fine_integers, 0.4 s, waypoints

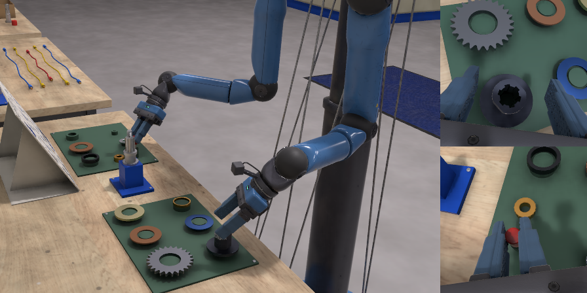R 459 -370 71, 67 24 -71, 34 -94 0, 17. L 476 236 85, 62 -32 -72, -46 -89 0, 78. Base. Camera 1062 1208 782, -46 -79 -40, -87 49 3
45935,-37039,7136,-27488,-4784,-11395,1664,47634,23617,8529,26822,-6492,10811,7800,0,0,0

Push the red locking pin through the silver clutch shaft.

45934,-37015,9008,-27506,-4860,-11353,0,47647,23606,8526,26823,-6492,10810,7800,-13,23,3
